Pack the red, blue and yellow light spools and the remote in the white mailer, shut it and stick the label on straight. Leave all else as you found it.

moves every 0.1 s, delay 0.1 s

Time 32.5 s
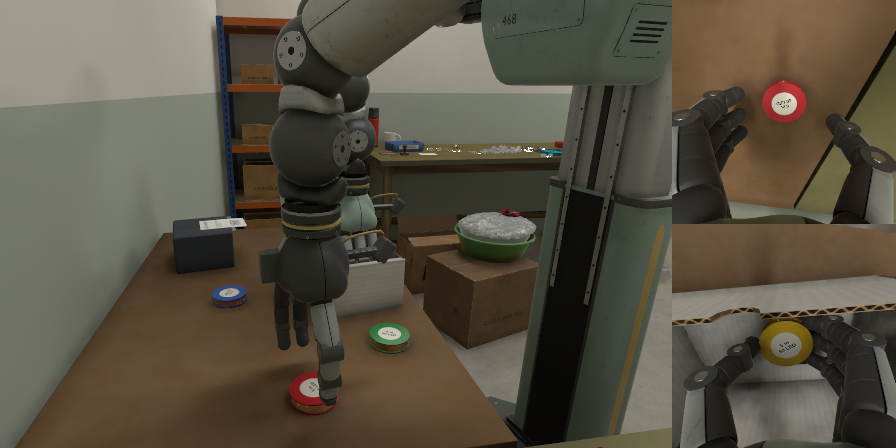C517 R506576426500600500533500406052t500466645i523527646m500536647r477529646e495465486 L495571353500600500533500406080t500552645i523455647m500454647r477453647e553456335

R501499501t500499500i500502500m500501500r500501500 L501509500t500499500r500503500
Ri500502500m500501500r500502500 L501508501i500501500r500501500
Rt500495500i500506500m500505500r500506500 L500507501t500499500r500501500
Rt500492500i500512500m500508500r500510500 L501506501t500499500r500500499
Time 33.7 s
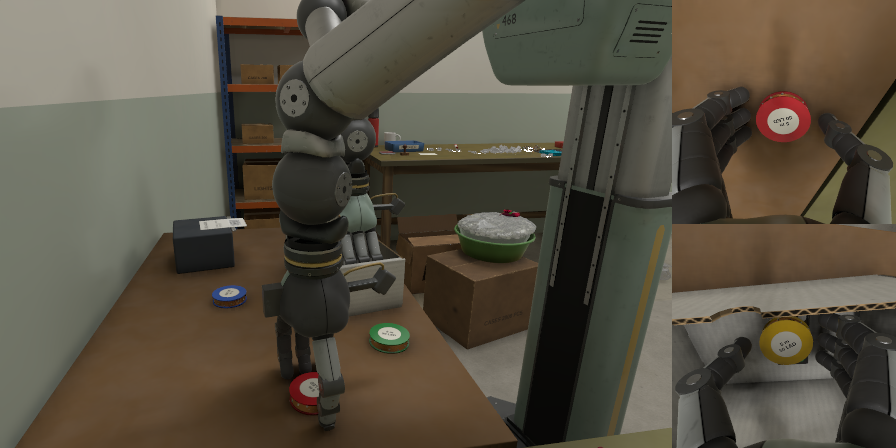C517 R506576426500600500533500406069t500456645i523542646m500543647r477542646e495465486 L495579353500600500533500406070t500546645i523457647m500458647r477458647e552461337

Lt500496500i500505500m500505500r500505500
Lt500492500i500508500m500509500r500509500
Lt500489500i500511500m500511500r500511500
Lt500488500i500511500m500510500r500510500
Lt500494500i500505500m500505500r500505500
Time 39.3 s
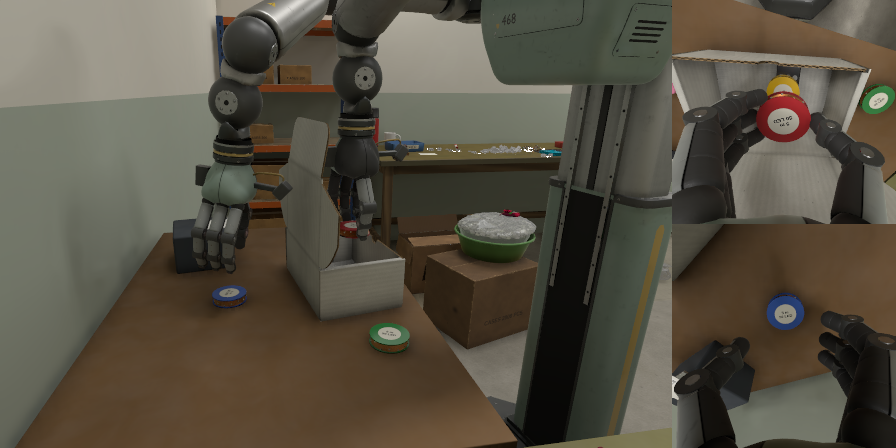C517 R457560414488599502482500402072t500454645i523545646m500544647r477544646e500453469 L509554424500600500533500406051t500535645i523475646m500466647r477473646e535448364

Le498485508
R501502501t500501500i500499500m500499500r500499500 L500502500
R501509501t500505500i500497500m500497500r500497500 L499510499
R500516499t500501500i500499500m500499500r500499500 L496519499
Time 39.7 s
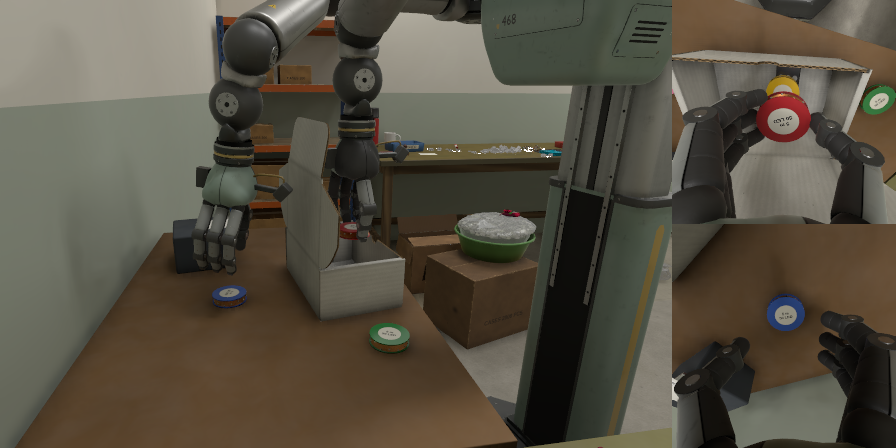C517 R457563414488599502482500402069t500456645i523543646m500543647r477543646e500455468 L508557424500600500533500406051t500535645i523475646m500466647r477473646e534445366

R500525499e508528490 L497530499
R500526500 L498532499
R502524501 L500528500
R501518500 L501520500
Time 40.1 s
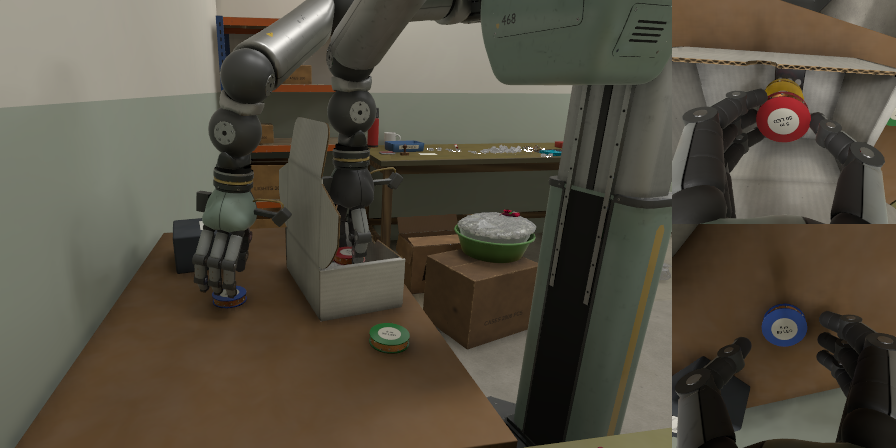C517 R456573414488599502482500402069t500456645i523543646m500543647r477543646e503465465 L507568423500600500533500406051t500535645i523475646m500466647r477473646e534454369

R501514501e509520492 L502514501
R502509501 L501509501
L501504500
hold
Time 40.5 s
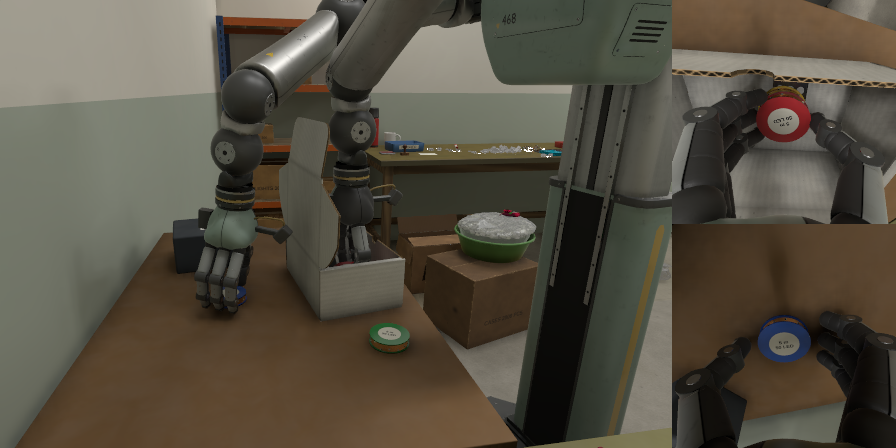C517 R456578414488599502482500402069t500456645i523543646m500543647r477543646e505470464 L507573423500600500533500406051t500535645i523475646m500466647r477473646e534458370

L501499500
Rt500503500i500497500m500497500r500497500 Lt500494499m500507499r500502500
Rt500506500i500493500m500494500r500493500 Lt500499500i500501500m500501500r500501500
Rt500509500i500490500m500490500r500490500 Lt500501500i500499500m500499500r500499500
Rt500511500i500489500m500489500r500489500
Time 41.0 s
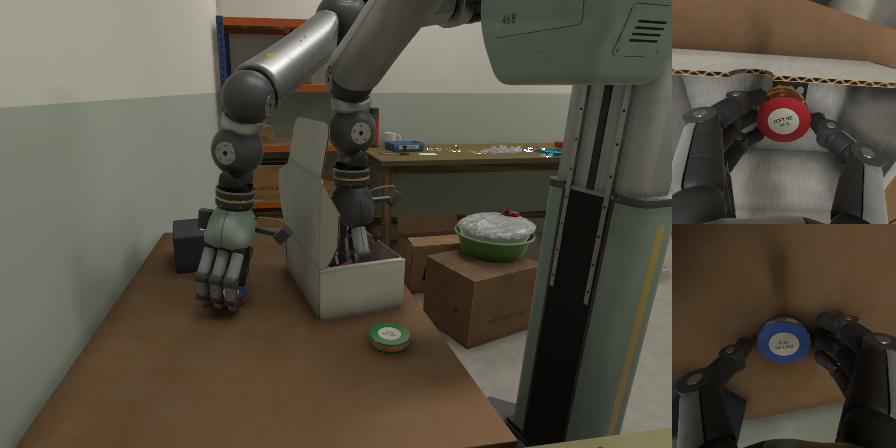C517 R456578414488599502482500402056t500462645i523536646m500536647r477535646e505470464 L507573423500600500533500406053t500536645i523474646m500465647r477472646e534458370

Rt500502500i500499500m500499500r500499500 Lt500501500i500498500m500499500r500499500
Rt500505499i500499500m500498500r500499500 Lt500501500i500498500m500499500r500499500
Rt500508498i500498499m500496499r500498499 Lt500504500i500496500m500496500r500496500
Rt500510498i500495500m500494499r500495500 Lt500507500i500489501m500493500r500489501
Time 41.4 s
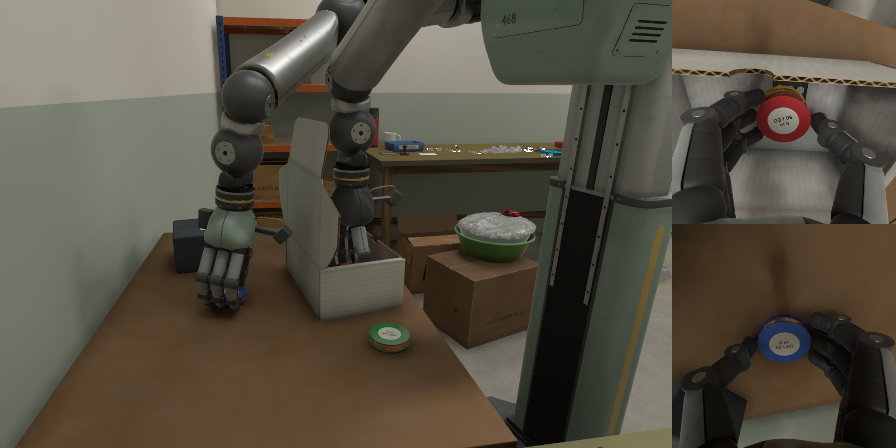C517 R456578414488599502482500402052t500465645i523533646m500535647r477533646e505470464 L507573423500600500533500406056t500537645i523472646m500463647r477470646e534458370

Ri500496500m500493499r500496500 Lt500508500i500486501m500492500r500488501
Rt500509499i500495500m500489499r500495500 Lt500505499m500495499r500490500
Rt500509498m500488498r500495499 Lm500499500
Rm500487498 Lt500501500i500497500
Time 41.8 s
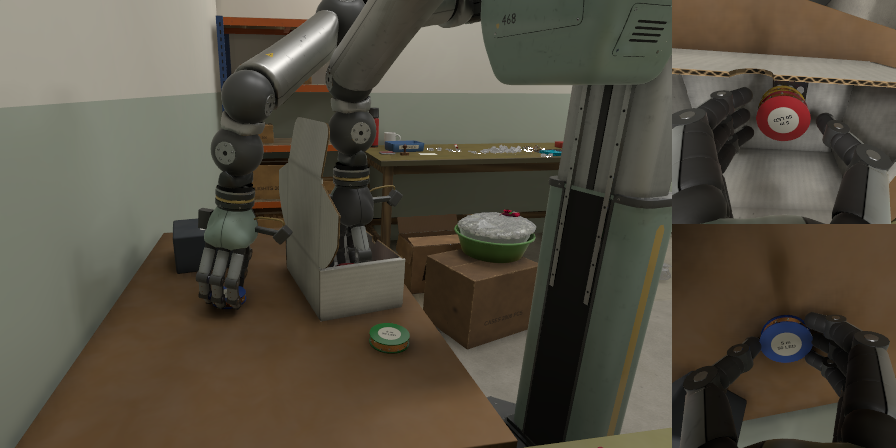C517 R456578414488599502482500402050t500467644i523528646m500536647r477529646e505470464 L507573423500600500533500406069t500544645i523459647m500457647r477458647e534458370

Rt500510498i500498499
hold
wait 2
R501487501 L501490501t500497500i500503500m500503500r500503500
R502472501500501500500 L501478501t500494500i500506500m500506500r500506500
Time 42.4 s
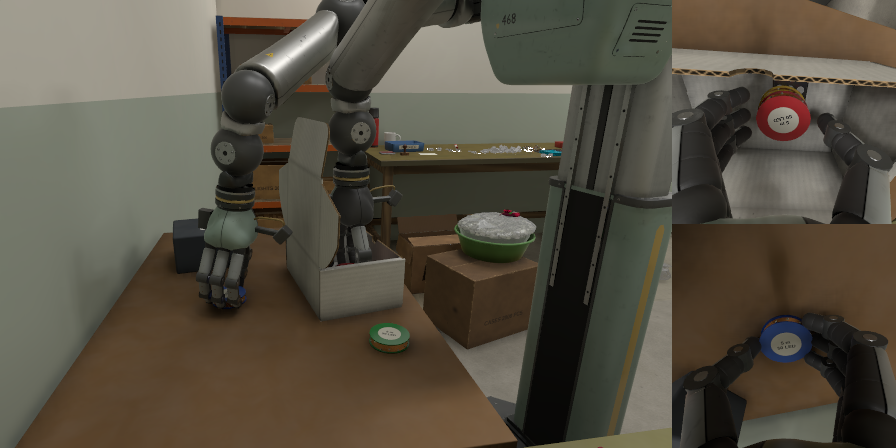C517 R456574414488599502481500402050t500467644i523526645m500536647r477529646e504468464 L507570423500600500533500406067t500543645i523459647m500459647r477459646e534457369

R503456501500502500500 L502464500t500491500i500509500m500509500r500510500e500476494
R505446502500502500500 L506456498499502500500t500489500i500511500m500511500r500511500e502468492
R507439501499502500500 L516453492498509500500t500499500i500501500m500501500r500501500e506465486
R510439502498501499500 L526457485498516500500t500494499i500503499m500503499r500502500e510466481
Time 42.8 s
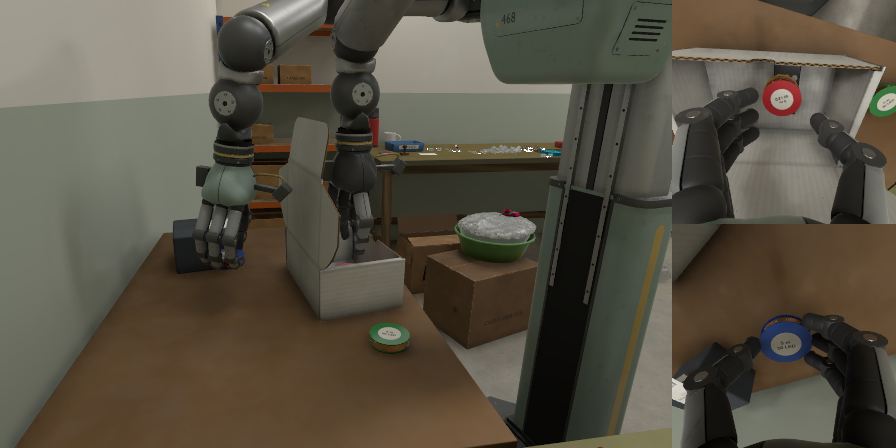C517 R457554414487599501479499402050t500467644i523526645m500536647r477529646e498453472 L510554422499600499527499404050t500535645i523468647m500467647r477468647e535444365

R513439503498499499500 L526459476498521499500t500497500i500503500m500503500r500502500e515465474
R515438503497497500500e497455519 L520458468500525499500t500495500i500505500m500505500r500505500e521464468
R520441504498494500500e500455520 L512460462504529499500t500499500i500501500m500501500r500501500e531468458
R523442505499491499500e504456518 L502463459507531499500t500494499i500502500m500503500r500503500
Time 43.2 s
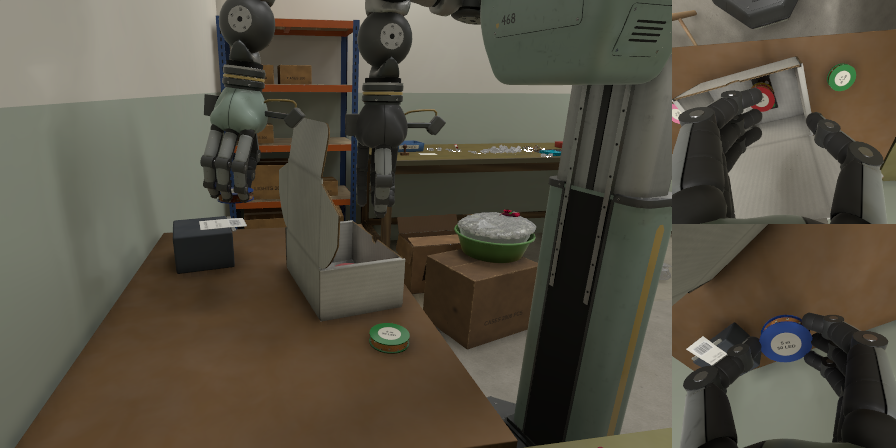C517 R465525415488599496485494401050t500467644i523526645m500536647r477529646e496434483 L518535407499600502485502401044t500532645i523470647m500470647r477470647e545429350

R527443507500489499500e508453517 L492466455508535500500t500498500m500502500r500501500
R531446509501488500500e512452515 L485471455509538502500t500498500
R538453511501487500500e514457515 L481478458508539503500t500494499i500504499m500504499r500504499
R544461513502485500500e513466516 L479483462506540504500t500500501i500501500m500501500r500501500
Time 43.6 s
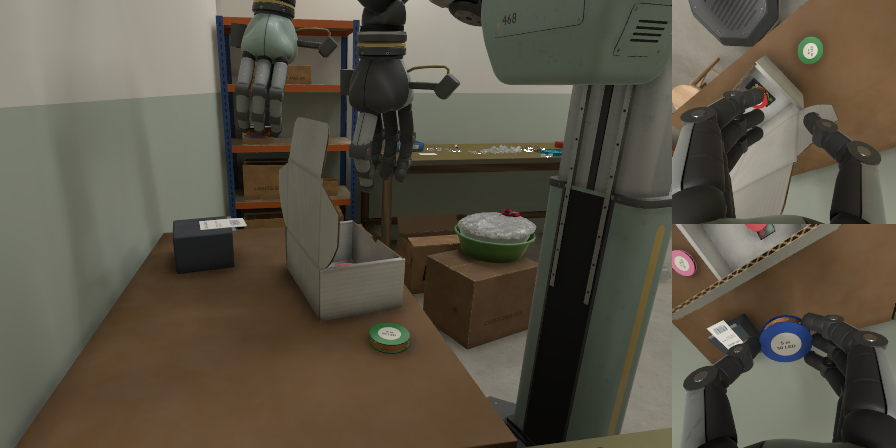C517 R478505418488599495501495400050t500467644i523526645m500536647r477529646e501413491 L513524390501599513440511421038t500529645i523472646m500472647r477471646e561421334

R551478516502484500500e508479516 L478489468505538505500t500501500
R555496518502484500500e503490513 L479494472504534506500m500499500
R552517517502485500500e497503507 L484501480503526505500i500499500m500499500
R545535514502488500500e493514497 L490506487502518503500e496507500
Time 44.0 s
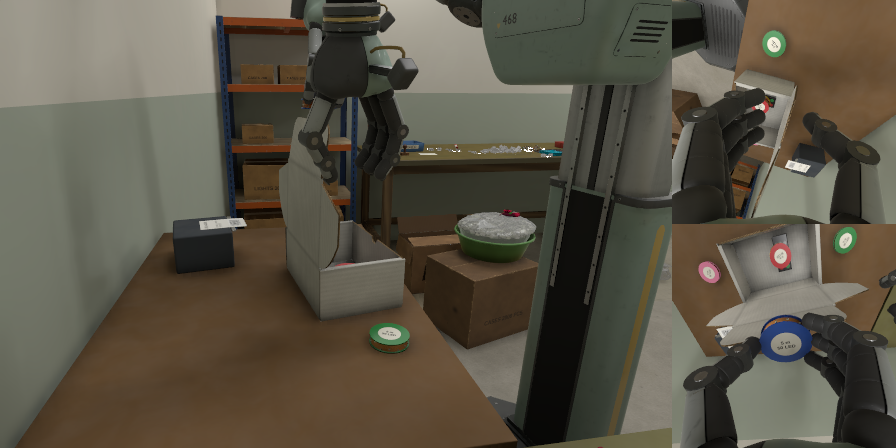C517 R500503425488599495525498403050t500467644i523526645m500536647r477529646e502408497 L504521378502598519409510459039t500529645i523473646m500473646r477472646e564419333

R533549509501492499500e490524488 L496505494500509502500e496508499
R521556505501495499500 L499501498
R512561502500497500500
R505560500 L501500501500500500500
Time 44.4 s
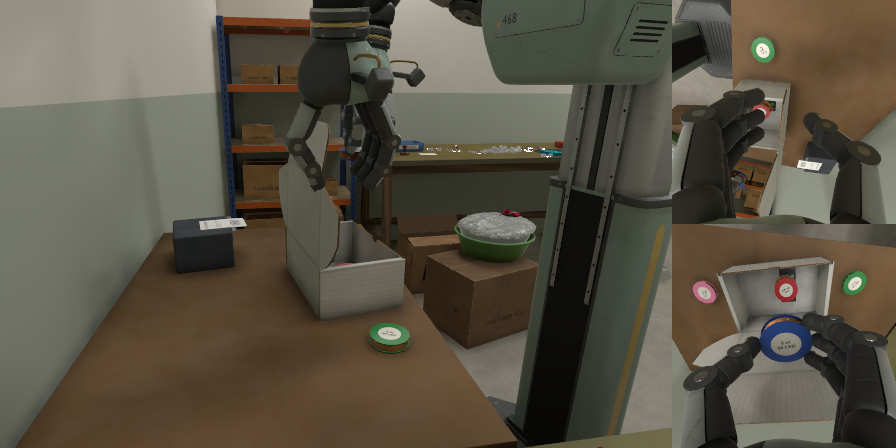C517 R510527427488599496533500406050t500467644i523526645m500536647r477529646e498421491 L503523376502598519406508467039t500530645i523472646m500472646r477472646e564420332

R501558499 L501499502
R498552499500500500500
R497539499
R498525499500500500500
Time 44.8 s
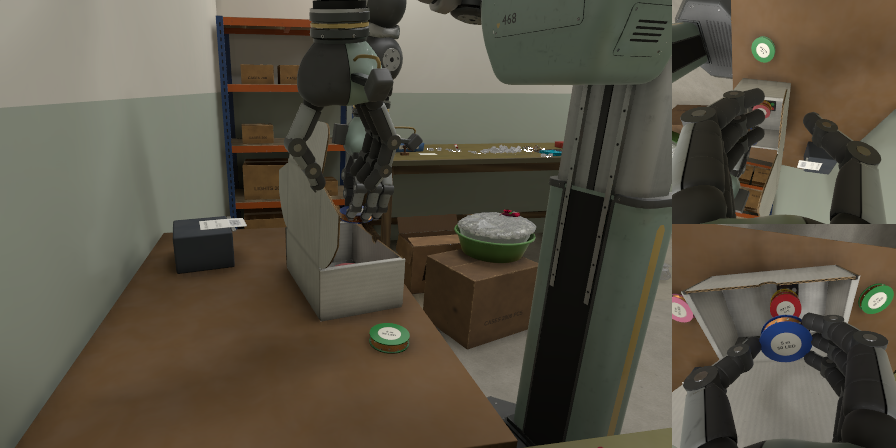C517 R509549426489599496533500406050t500467644i523526645m500536647r477529646e495437485 L503523376502598519406508467039t500530645i523472646m500472646r477472646e564421332

R499512500
hold
hold
hold
hold
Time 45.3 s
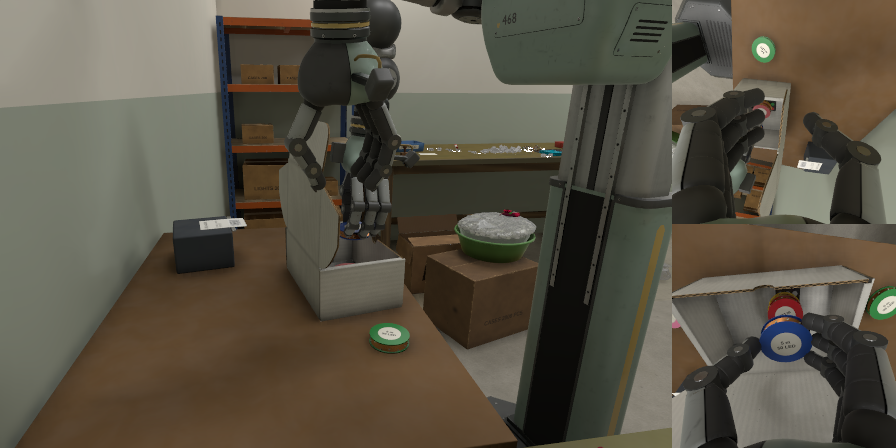C517 R509553426489599496533500406050t500467644i523526645m500536647r477529646e495440484 L503523376502598519406508467039t500530645i523472646m500472646r477472646e564421332

hold
L501499502
hold
L501499502
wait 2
R499507501
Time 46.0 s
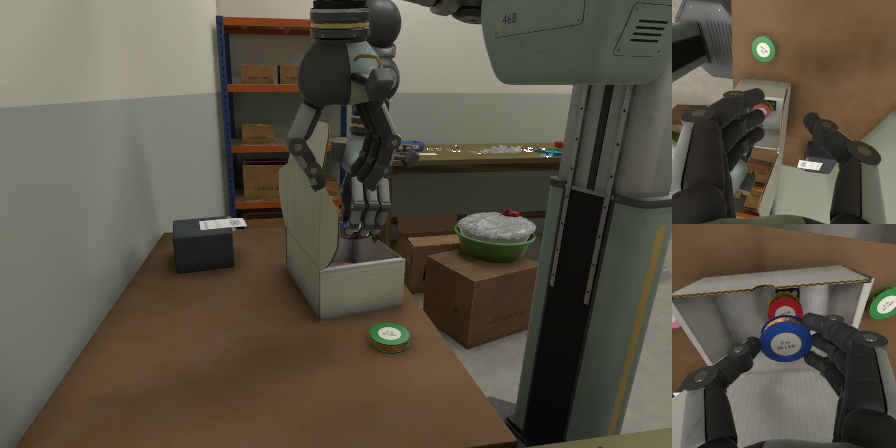C517 R509552426489599496533500406050t500467644i523526645m500536647r477529646e495440484 L503523376502598519406508467039t500530645i523472646m500472646r477472646e563421332

R498515501
R498522501
R499525501
R500522501
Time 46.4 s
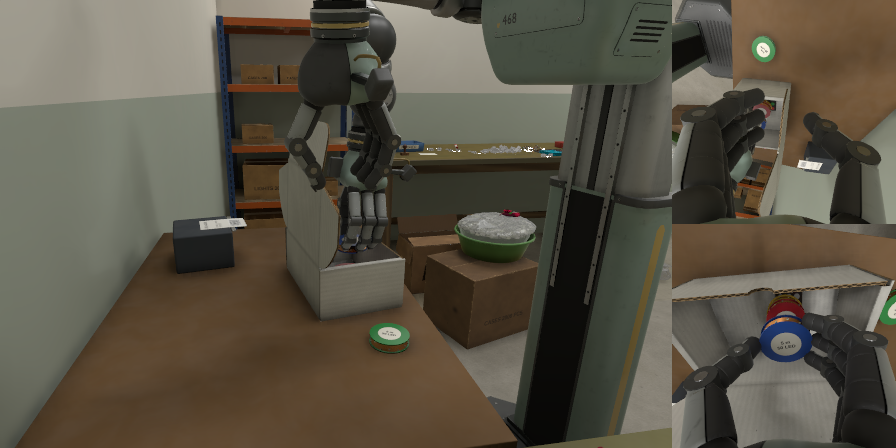C517 R507563426489599496533500406050t500467644i523526645m500536647r477529646e494446483 L503523376502598519406508467039t500530645i523472646m500472646r477472646e563421332

R501517501
R501512501
R501509501t500507499i500500501m500490498
Rt500502500i500500501m500497500r500499500
